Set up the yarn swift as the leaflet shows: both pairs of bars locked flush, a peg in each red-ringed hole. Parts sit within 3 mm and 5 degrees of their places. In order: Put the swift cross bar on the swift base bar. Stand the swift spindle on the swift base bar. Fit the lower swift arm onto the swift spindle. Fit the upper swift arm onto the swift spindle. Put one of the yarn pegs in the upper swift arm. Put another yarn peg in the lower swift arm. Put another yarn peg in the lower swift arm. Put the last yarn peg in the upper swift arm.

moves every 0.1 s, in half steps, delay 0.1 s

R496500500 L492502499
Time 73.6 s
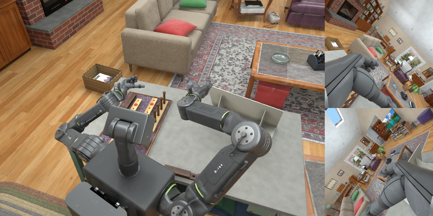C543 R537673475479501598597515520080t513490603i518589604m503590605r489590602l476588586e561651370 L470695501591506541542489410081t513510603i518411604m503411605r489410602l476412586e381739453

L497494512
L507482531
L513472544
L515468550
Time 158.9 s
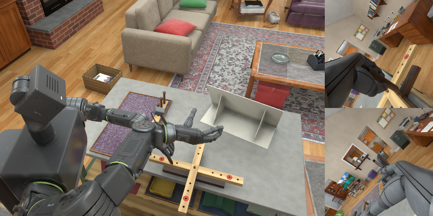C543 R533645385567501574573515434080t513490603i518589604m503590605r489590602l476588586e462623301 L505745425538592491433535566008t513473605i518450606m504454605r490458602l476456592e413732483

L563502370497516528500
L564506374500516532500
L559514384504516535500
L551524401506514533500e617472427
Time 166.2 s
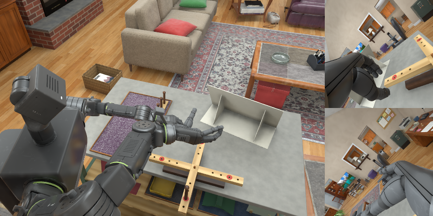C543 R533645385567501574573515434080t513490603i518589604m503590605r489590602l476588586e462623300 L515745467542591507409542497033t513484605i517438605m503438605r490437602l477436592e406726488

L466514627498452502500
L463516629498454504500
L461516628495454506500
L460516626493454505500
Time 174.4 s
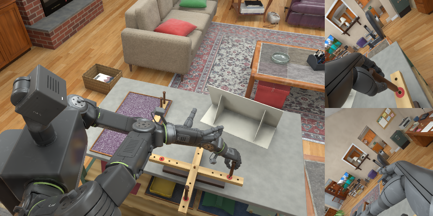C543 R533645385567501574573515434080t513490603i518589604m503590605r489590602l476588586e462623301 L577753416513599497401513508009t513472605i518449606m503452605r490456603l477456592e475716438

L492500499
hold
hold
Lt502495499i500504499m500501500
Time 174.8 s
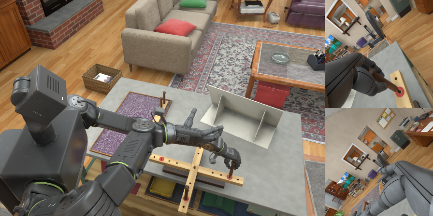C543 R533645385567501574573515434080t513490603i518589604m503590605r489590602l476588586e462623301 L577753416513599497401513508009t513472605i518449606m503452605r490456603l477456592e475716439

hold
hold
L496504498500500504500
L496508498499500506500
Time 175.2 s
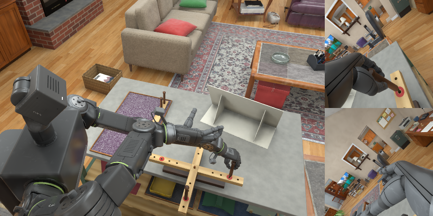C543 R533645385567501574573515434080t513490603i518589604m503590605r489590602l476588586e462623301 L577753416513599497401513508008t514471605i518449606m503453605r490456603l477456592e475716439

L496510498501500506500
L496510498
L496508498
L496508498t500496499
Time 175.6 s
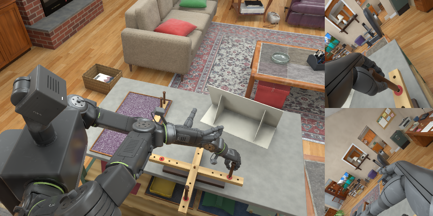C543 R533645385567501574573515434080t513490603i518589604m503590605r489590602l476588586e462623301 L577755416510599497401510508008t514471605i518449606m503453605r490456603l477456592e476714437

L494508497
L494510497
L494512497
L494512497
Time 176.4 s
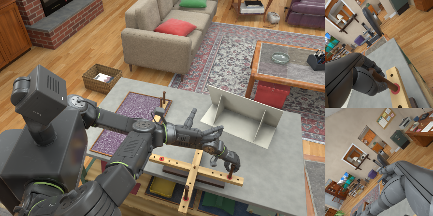C543 R533645385567501574573515434080t513490603i518589604m503590605r489590602l476588586e462623301 L577759416510599497401510508008t513472605i518449606m503453605r490456603l477456592e476715436

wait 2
Lt500498499i500502499
Lt499500500i500501500m500501500
Lt500501500i500499500m500499500r500499500l500499500
Lt500501500i500498500m500498500r500498500l500498500
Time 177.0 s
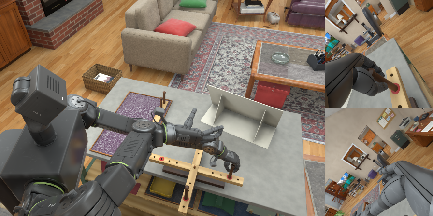C543 R533645385567501574573515434080t513490603i518589604m503590605r489590602l476588586e462623301 L577759416510599497401510508009t513473605i518448606m503453605r490456603l477456592e476715436

Lt500502500i500497500m500497500r500497500l500497500
Lt500503500i500497500m500496500r500496500l500496500
Lt500508500i500492500m500490500r500490500l500489500
Lt500509500i500491500m500488500r500487500l500486500
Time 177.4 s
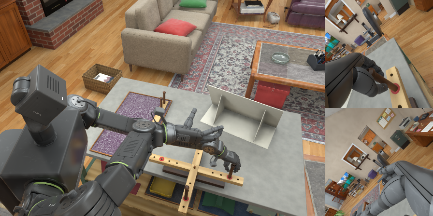C543 R533645385567501574573515434080t513490603i518589604m503590605r489590602l476588586e462623301 L577759416510599497401510508014t513475605i518446606m503450605r490453602l477452592e476715436

Li500494500
Lr500492500l500492499
hold
hold
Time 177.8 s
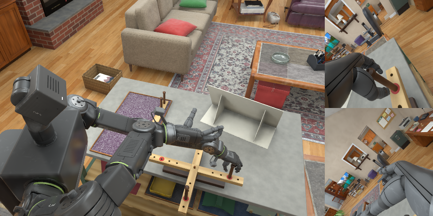C543 R533645385567501574573515434080t513490603i518589604m503590605r489590602l476588586e462623301 L577759416510599497401510508033t513483605i518438606m503438605r489439603l476437592e476715436

Li499500500
hold
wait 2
L494478497
L494454497
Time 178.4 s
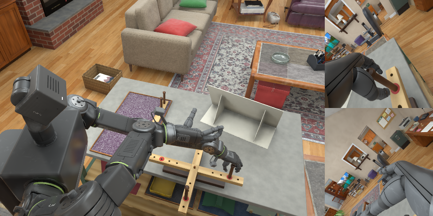C543 R533645385567501574573515434080t513490603i518589604m503590605r489590602l476588586e462623301 L577759416510599497401510508033t512484605i517437606m503438605r489437603l476436591e476715436

L494418501
L491400507498498498500
L483408530499494490500e493498547
L469436557498488480500e472524569
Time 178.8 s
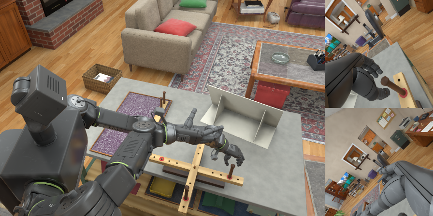C543 R533645385567501574573515434080t513490603i518589604m503590605r489590602l476588586e462623301 L576744418512599497401512507033t512484605i517437606m503438605r489437603l476436591e475714441

L454470587499482472500
L444494606499478470500
L438510618501476472500
L438514622503476474500
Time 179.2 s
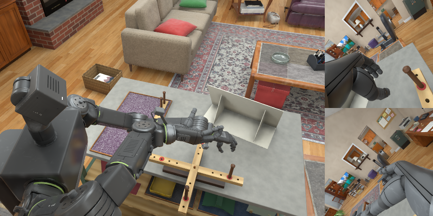C543 R532645386567501574573515434080t513490603i518589604m503590605r489590602l476588586e462623301 L569740435529596499404529495033t512484605i517437606m503438605r489437603l476436591e464724456

L438516622502474480500
L436516622504474484500
L436516620503474488500
L434516621503474490500
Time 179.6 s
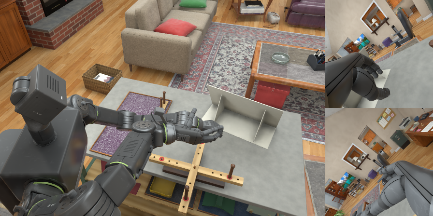C543 R533645385567501574573515434080t513490603i518589604m503590605r489590602l476588586e462623300 L559742456539592506410539482033t513484605i517437606m503438605r489437603l476436591e449730468

L432514619503474494500
L432514619502474496500
L430514619502474498500
L430516619502474500500
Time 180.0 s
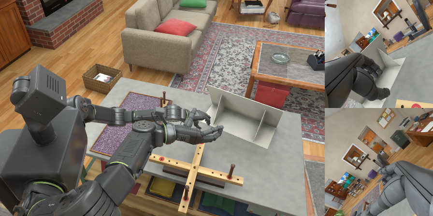C543 R532645385567501574573515434080t513490603i518589604m503590605r489590602l476588586e462623300 L549744475540591512414542470033t513484605i517437606m503438605r489437603l476436591e439732474

L429514617502472500500e441488544
L427514617502472502500e443484540
L425514614502472502500
L423514614500474502500
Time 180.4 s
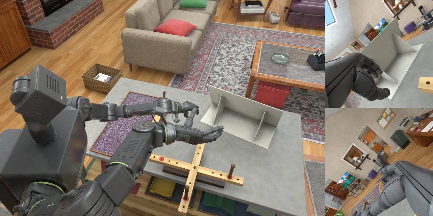C543 R533644385567501574573515434080t513490603i518589604m503590605r489590602l476588586e462623300 L536746498537591519421542456033t512484605i517437606m503438605r489437603l476436591e425730483

L423514614500474504500
L421512614497472506500
L421514612497472508500
L419514612495472509500
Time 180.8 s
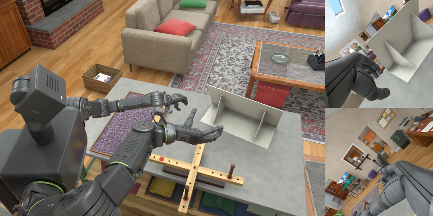C543 R532645385567501574573515434080t513490603i518589604m503590605r489590602l476588586e462623300 L522748517532592523427539444033t513484605i517437606m503438605r489437603l476436591e415727487

L419514612493472511500
L417512611490472513500e477464530
L415512609486472517500
L415512607482474518500
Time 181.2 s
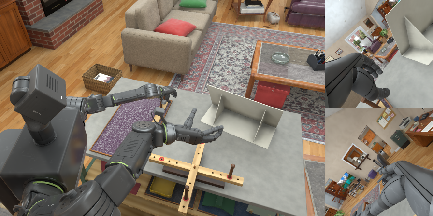C543 R533645385567501574573515434080t513490603i518589604m503590605r489590602l476588586e462623300 L509751537522595522435531430033t512484605i517437606m503438605r489437603l476436591e409722492

L423520598480476520500
L432528583480478518500
L454536553487484513500
L473538527493492507500
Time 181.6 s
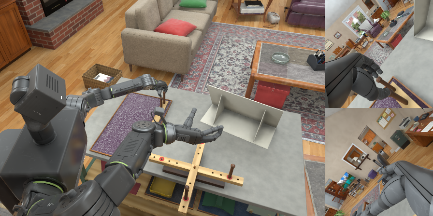C543 R532645386567501574573515434080t513490603i518589604m503590605r489590602l476588586e462623300 L498754551510599513442517421033t512484605i517437606m503438605r489437603l476436591e408717495

L487526507
L494514499
hold
hold
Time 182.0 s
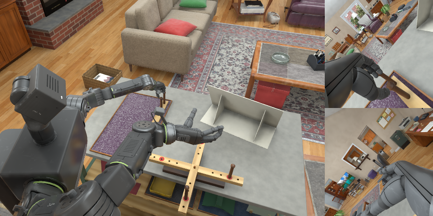C543 R533645385567501574573515434080t513490603i518589604m503590605r489590602l476588586e462623300 L496759553508599511443514419033t512484605i517437606m503438605r489437603l476436591e409717495

hold
hold
hold
L496498496
L499498494
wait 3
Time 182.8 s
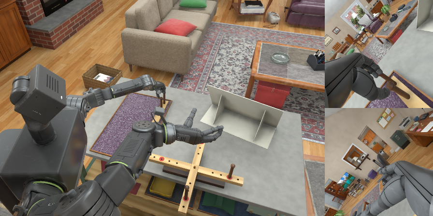C543 R533645385567501574573515434080t513490603i518589604m503590605r489590602l476588586e462623300 L496759553508599511443514419033t513484605i517437606m503438605r489437603l476436591e410717495

hold
L494524495
L494550495500498500500t500496500i500504500m500503500r500504500l501504500
L494572495t500494500i500506500m500505500r500505500l501505500
L496576496t500498500i500502500m500501500
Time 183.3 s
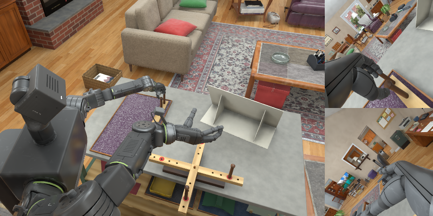C543 R532645385567501574573515434080t513490603i518589604m503590605r489590602l476588586e462623300 L496762553508599511443514419032t513483605i517438606m503438605r489438603l477437591e410719494

L496564496t500495499i500503499m500502499
L496546496t500499500m500502500
Lt500499500i500501500
L496510496
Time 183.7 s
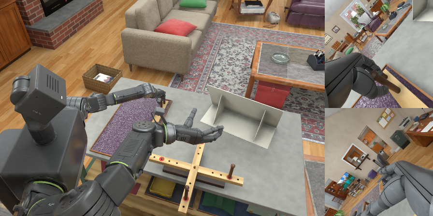C543 R533645385567501574573515434080t513490603i518589604m503590605r489590602l476588586e462623300 L496774553508599511444514419022t513478604i517443605m503442605r489442602l477441591e413723491

hold
Lt500497500i500502500m500503500r500504500l500502500
Lt500495500i500505500m500505500r500506500l500505500
Lt500495500i500505500m500505500r500506500
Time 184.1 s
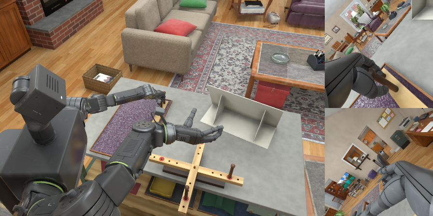C543 R533645385567501574573515434080t513490603i518589604m503590605r489590602l476588586e462623300 L496775553508599511444514419019t513476605i517444605m503445605r489445603l477442591e413723491

Lt500495500i500505500m500506500r500506500l500504500
Lt500495500i500505500m500506500r500506500l500504500
Lt500500499i500501500m500506500r500506500l500504500
Lm500506500r500506499l500504500
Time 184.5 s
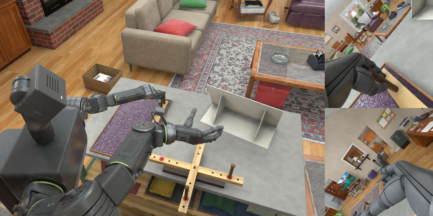C543 R533645385567501574573515434080t513490603i518589604m503590605r489590602l476588586e462623300 L496775553508599511444514419010t513472605i517449606m503452606r489452603l477448591e413723491

Lt500496499i500503499m500501499l500505500
Lt500493499i500505499l500507500
Lr500501500l500505500
Li500504499
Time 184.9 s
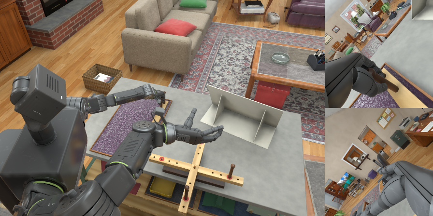C543 R533645385567501574573515434080t513490603i518589604m503590605r489590602l476588586e462623300 L496775553508599511444514419009t512472605i517449606m503453605r489457602l477453592e413723491

Lt501495499m500501500
hold
hold
L496480498
L497460494500502500500
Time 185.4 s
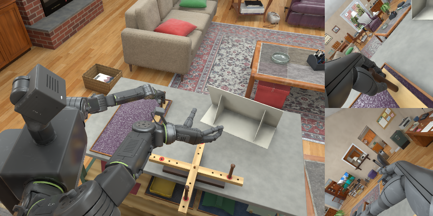C543 R533645385567501574573515434080t513490603i518589604m503590605r489590602l476588586e462623300 L496775553508599511444514419008t512472605i518449606m503453606r489458602l477456591e413723491

L498436482500506498500
L500424464502514498500
L505434434504524496500e464478516
L508452410506536497500
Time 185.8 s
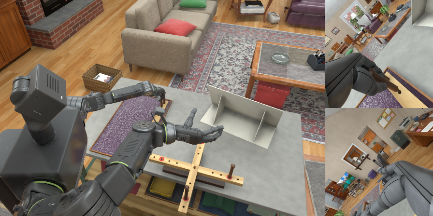C543 R533645386567501574573515434080t513490603i518589604m503590605r489590602l476588586e462623300 L496766551509599512441515420008t512472605i518449606m503453606r489458602l477456591e409721493

L510470390504542496500
L509480382504546496500
L508484378502548496500
L506486378502548498500
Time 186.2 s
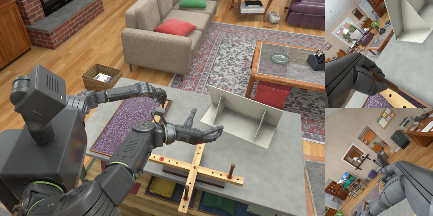C543 R533645385567501574573515434080t513490603i518589604m503590605r489590602l476588586e462623300 L498759534514598513425519436008t512472605i518449606m503453606r489458602l477456591e401719493

L503486380502548498500
L503484380502548498500
L501486379500550498500
L501486381500550500500
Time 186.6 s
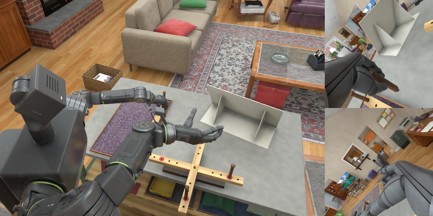C543 R533645385567501574573515434080t513490603i518589604m503590605r489590602l476588586e462623300 L500756512519598511410521463008t512472605i518449606m503453606r489458602l477456591e394718493

L499486381500548500500e500466520
L497486383500548500500
L495484383500548500500
L493484382500548500500
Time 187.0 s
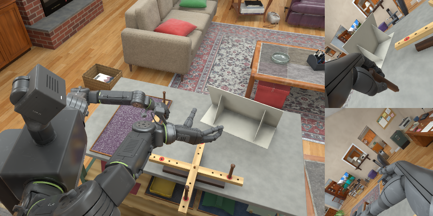C543 R533644385567501574573515434080t513490603i518589604m503590605r489590602l476588586e462623300 L500753494521598507403521487008t512472605i518449606m503453606r489458602l477456591e393714495

L491484382500548500500
L491486384500548502500
L489486386500550504500
L488484388500550504500
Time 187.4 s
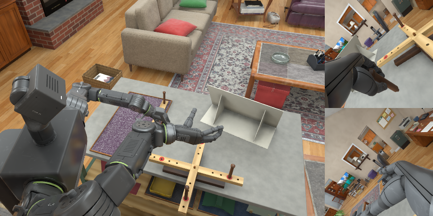C543 R532645385567501574573515434080t513490603i518589604m503590605r489590602l476588586e462623300 L499750472521598501404521518008t512472605i518449606m503453606r489458602l477456591e397707499

L488484390499548506500
L488486392497546508500
L487496402497542512500
L487508416497538512500
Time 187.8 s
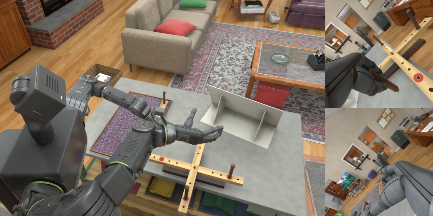C543 R533645385567501574573515434080t513490603i518589604m503590605r489590602l476588586e462623300 L498748456518598496410518541008t512472605i518449606m503453606r489458602l477456591e404702502

L488522442497526510500
L492532465497516506500
L494526483
hold
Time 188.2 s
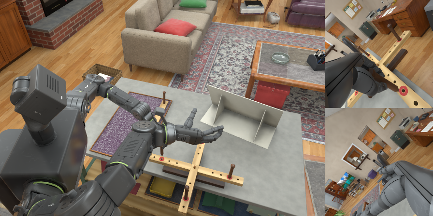C543 R533645385567501574573515434080t513490603i518589604m503590605r489590602l476588586e462623300 L497751445511599492418513556008t512472605i518449606m503453606r489458602l477456591e411703502

hold
hold
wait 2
L498502498
hold
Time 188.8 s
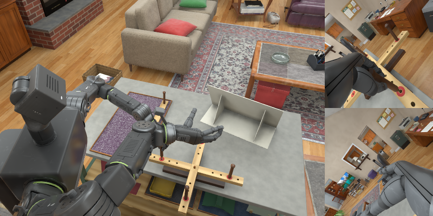C543 R533645385567501574573515434080t513490603i518589604m503590605r489590602l476588586e462623300 L496752444510599491419513557008t512472605i518449606m503453606r489458602l477456591e411704502

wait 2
L496508496502500502500
L497514492504500504500
L499516492
L499514494
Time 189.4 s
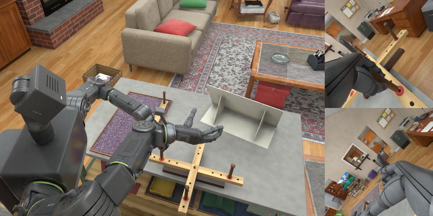C543 R533645385567501574573515434080t513490603i518589604m503590605r489590602l476588586e462623300 L497754443509599493418511557008t512472605i518449606m503453606r489458602l477456591e412706501

L496512498502500500500
L496510498
L496510498
L496510498
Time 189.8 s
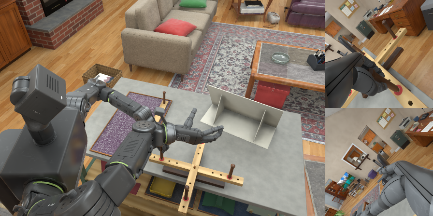C543 R532645385567501574573515434080t513490603i518589604m503590605r489590602l476588586e462623300 L497756443508599493418511557008t512472605i518449606m503453606r489458602l477456591e412708500

L498512498
L498514498
L498514498
L496512496
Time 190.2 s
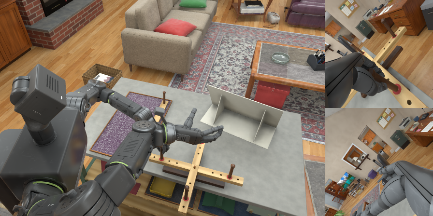C543 R533645385567501574573515434080t513490603i518589604m503590605r489590602l476588586e462623300 L497758443508599493418511557008t512472605i518449606m503453606r489458602l477456591e412709500

hold
L496504498
L496502498
hold
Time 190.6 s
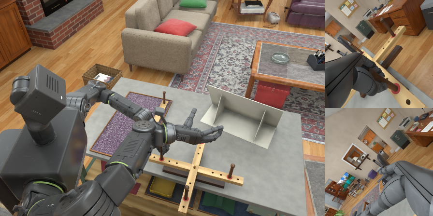C543 R533645385567501574573515434080t513490603i518589604m503590605r489590602l476588586e462623300 L497759443508599493418511557008t512472605i518449606m503453606r489458602l477456591e412709499

hold
Lt501497500i500502500
Lt499500500i500501500m500500501
Lt500501500i500499500m500499500r500499500l500499500
Lt500502500i500498500m500498500r500498500l500498500
Lt500502500i500497500m500497500r500497500l500497500
Lt500503500i500497500m500497500r500496500l500496500
